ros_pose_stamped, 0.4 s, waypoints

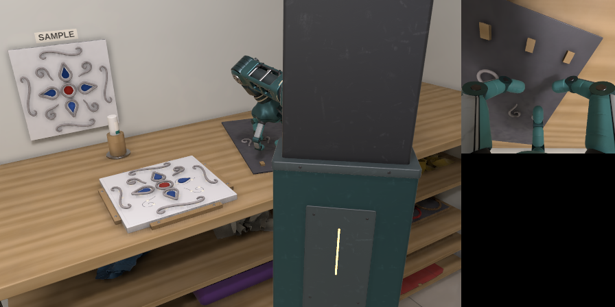R 347 205 38, 9 9 -99, -21 97 7, 50, tips 0 -33 138, 29 17 138, -29 17 138. Base. Camera -808 30 538, 89 22 -41, 22 -97 -4
pose: {position: {x: 0.3473, y: 0.2050, z: 0.0376}, orientation: {x: -0.106, y: 0.992, z: 0.038, w: 0.050}}
gripper: {position: 0.0496}
thumb: {thumb_x: 0.0000, thumb_y: -0.0327, thumb_z: 0.1381}
index: {index_x: 0.0289, index_y: 0.0167, index_z: 0.1378}
middle: {middle_x: -0.0289, middle_y: 0.0167, middle_z: 0.1380}
base: {forward: 0.0000, left: 0.0000, turn_left: 0.000}

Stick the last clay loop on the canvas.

pose: {position: {x: 0.4082, y: 0.1412, z: 0.0291}, orientation: {x: 0.021, y: 1.000, z: 0.004, w: 0.009}}
gripper: {position: 0.0500}
thumb: {thumb_x: 0.0000, thumb_y: -0.0333, thumb_z: 0.1373}
index: {index_x: 0.0291, index_y: 0.0169, index_z: 0.1379}
middle: {middle_x: -0.0294, middle_y: 0.0163, middle_z: 0.1381}
base: {forward: -0.0002, left: 0.0000, turn_left: 0.000}
